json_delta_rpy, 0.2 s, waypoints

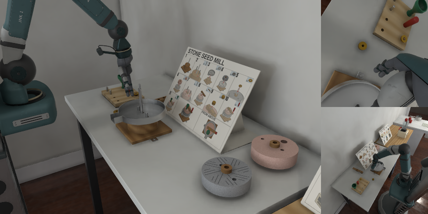R 433 -53 143, -9 -57 -81, 36 74 -56, 96, tips 15 -12 123, 24 105 124, 6 106 125. Base. Camera 16 -1100 579, 43 80 -42, 87 -49 -5

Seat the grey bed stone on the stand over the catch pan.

{"arm": {"position": {"x": 6.2, "y": -1.2, "z": 10.0}, "rotation": {"roll": 3.3, "pitch": -5.4, "yaw": -15.7}, "thumb": {"thumb_x": -0.1, "thumb_y": -0.1, "thumb_z": 0.2}, "index": {"index_x": -0.1, "index_y": -0.1, "index_z": 0.3}, "middle": {"middle_x": 0.0, "middle_y": -0.4, "middle_z": 0.5}}}
